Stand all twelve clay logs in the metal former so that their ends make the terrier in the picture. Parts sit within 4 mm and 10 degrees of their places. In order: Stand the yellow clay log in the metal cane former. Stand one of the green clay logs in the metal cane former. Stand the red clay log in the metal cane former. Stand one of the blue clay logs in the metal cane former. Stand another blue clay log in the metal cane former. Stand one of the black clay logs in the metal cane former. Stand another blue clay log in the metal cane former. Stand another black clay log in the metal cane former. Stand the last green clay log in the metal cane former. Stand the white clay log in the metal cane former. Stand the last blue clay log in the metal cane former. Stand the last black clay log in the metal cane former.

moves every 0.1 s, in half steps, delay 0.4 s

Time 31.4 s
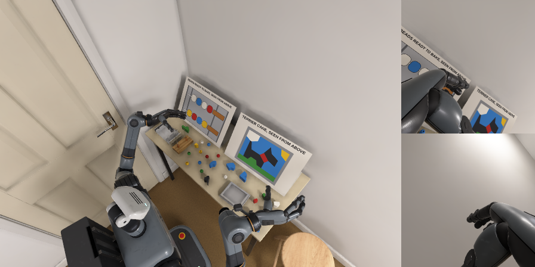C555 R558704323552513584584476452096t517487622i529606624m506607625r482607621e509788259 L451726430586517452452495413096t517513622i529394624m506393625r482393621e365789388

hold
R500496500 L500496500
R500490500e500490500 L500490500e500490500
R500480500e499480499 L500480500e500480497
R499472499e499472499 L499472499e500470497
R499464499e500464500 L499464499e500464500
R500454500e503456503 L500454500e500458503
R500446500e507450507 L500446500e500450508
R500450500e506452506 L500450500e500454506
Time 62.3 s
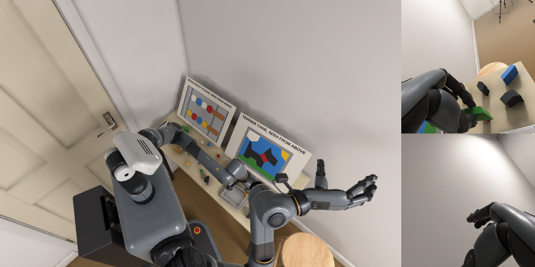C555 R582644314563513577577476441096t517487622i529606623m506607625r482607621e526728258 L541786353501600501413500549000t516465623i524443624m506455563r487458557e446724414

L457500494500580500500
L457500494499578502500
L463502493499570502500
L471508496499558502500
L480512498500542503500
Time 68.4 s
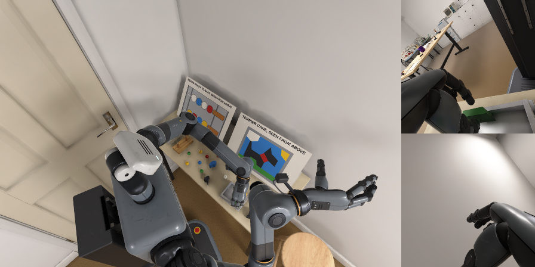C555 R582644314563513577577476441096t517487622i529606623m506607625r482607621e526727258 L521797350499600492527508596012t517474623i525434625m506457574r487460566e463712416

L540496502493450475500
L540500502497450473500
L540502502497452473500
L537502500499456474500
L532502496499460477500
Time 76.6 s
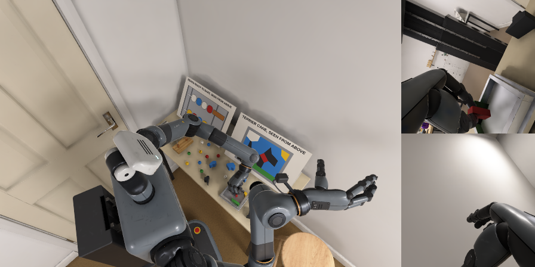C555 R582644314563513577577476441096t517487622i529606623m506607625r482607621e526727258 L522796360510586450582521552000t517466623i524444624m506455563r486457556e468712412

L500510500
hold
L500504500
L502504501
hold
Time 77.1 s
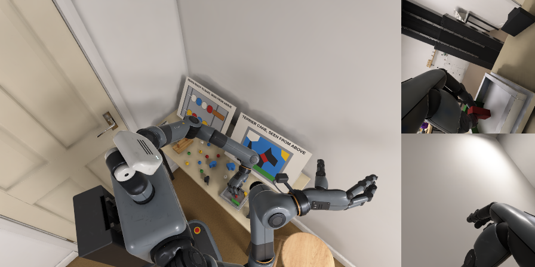C555 R582644314563513577577476441096t517487622i529606623m506607625r482607621e526727258 L522799360510586450582522552000t517466623i524444624m506455563r486457556e468714411

L500500500
hold
hold
hold
hold
hold
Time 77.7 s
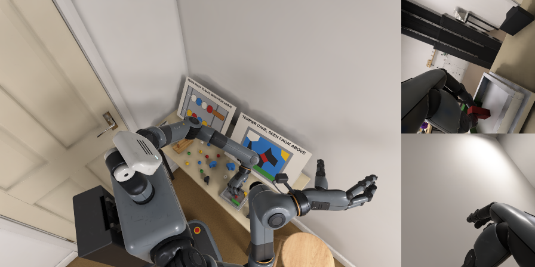C555 R582644314563513577577476441096t517487622i529606623m506607625r482607621e526727258 L522799360510586450582521552000t517466623i524444625m506455563r486457556e469714410

Lt501494499i499506498
Lt500499500i500501500
Lt500501500i500499500
L500500500t500502500i500499500
Li500498500
Lt500503500i500498500
Li500497500
Li500497500m500501503r500501502
Li500497500m500501507r500501505
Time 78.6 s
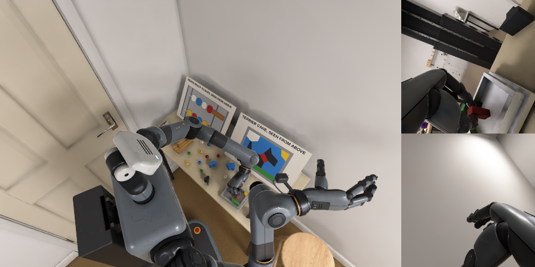C555 R582644314563513577577476441096t517487622i529606623m506607625r482607621e526727258 L522799360510586450582521552002t517468623i524442625m506455563r486457556e469714410

Lm500502507r500501505
Lm500501507r500501505
Li500499500m500500505r500501505
L500496500m500499504r500501505
L500486500
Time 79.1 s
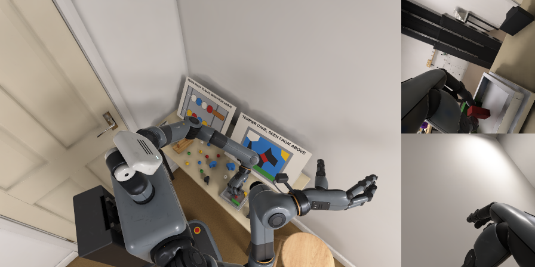C555 R582644314563513577577476441096t517487622i529606623m506607625r482607621e526727258 L522800360510586450582521552006t516470623i525438625m506457568r487458559e469714410

L500474503
L501462506503498500500
L507460515509494501500
L520472537521486505500
L533486561535476510500
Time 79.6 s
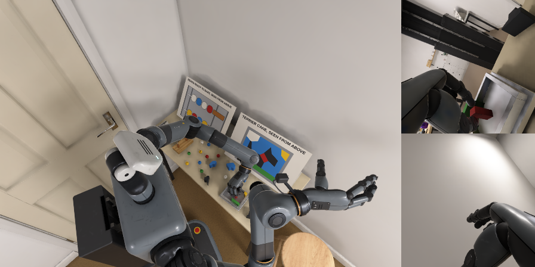C555 R582644314563513577577476441096t517487622i529606623m506607625r482607621e526727258 L522797360510586450582521552007t516470623i525437625m506456574r487459566e468714411

L546496583545468516500e523462506
L551506594550464519500e535466493
L546518580543468519500e540484475
L533528556531476515500e539500467
L518526530519488508500
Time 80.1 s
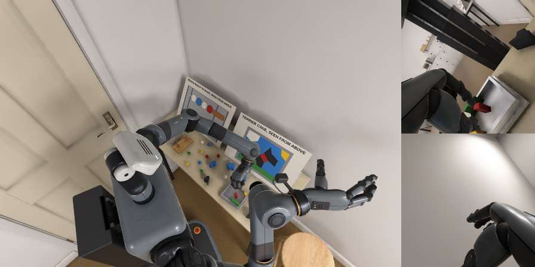C555 R582644314563513577577476441096t517487622i529606623m506607625r482607621e526727258 L527791371510595469573514567007t516470623i525437625m506456574r487459566e467707416

L506518512509496504500
hold
L500502500
hold
hold
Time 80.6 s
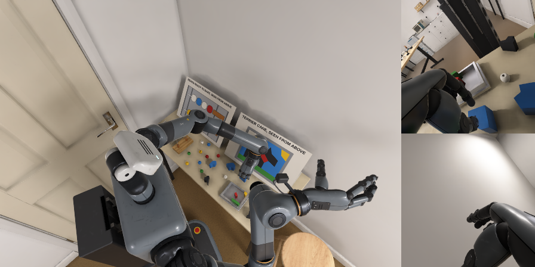C555 R582644314563513577577476441096t517487622i529606623m506607625r482607621e526727258 L536796388500600499556500583007t517470623i525437625m506456574r487459566e477704411

L502502501t500505500i500495500
L504504505500498500500t500511500i501490500
L502504504t500516500i501485500
Li501488500
hold
hold
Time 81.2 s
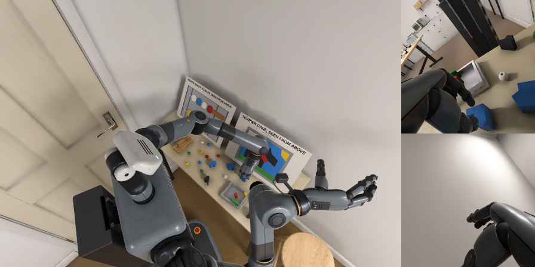C555 R582644314563513577577476441096t517487622i529606623m506607625r482607621e526727258 L536797389500600500555500583008t516471623i525436625m506456574r487459566e478705409

hold
hold
L500506500
L500514500
L498520499
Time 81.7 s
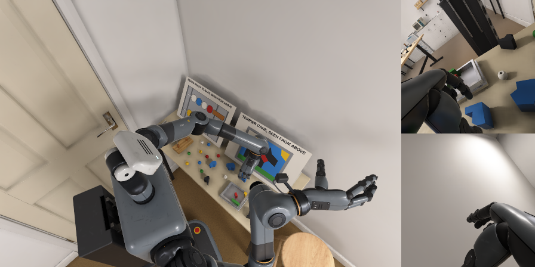C555 R582644314563513577577476441096t517487622i529606623m506607625r482607621e526727258 L536797389500600500555500584031t516487623i526421625m506456574r487459566e478705409

L498520499
L500514500
L500508500
L500504500
hold
hold
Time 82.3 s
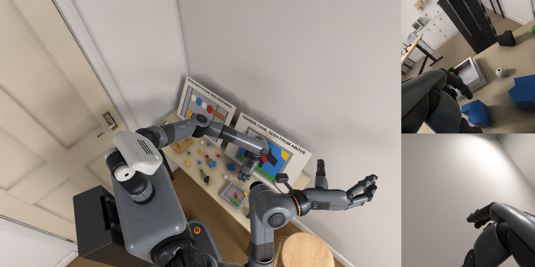C555 R582644314563513577577476441096t517487622i529606623m506607625r482607621e526727258 L536801389500600500555500584032t516487623i526421625m506456574r487459566e479707407

Lt501496500i500503500
Lt500494500i499505500
hold
Lt500496500i500505500
Lt500497500i499505500
Lt500497500i499505500
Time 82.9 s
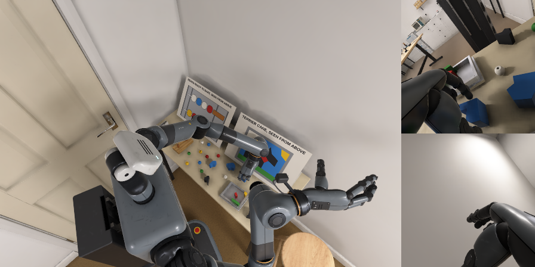C555 R582644314563513577577476441096t517487622i529606623m506607625r482607621e526727258 L536802389500600500555500584030t517485623i526422625m506456574r487459566e479708406

Lt500497500i500502500
Lt501499500i500503499
Lt501494499i500507498m500500498r500500498
Lt501490498i499511497m500500497r500500497
L500498500t501489498i499511498
L500488500t501489498i499511498m500500497r500500497
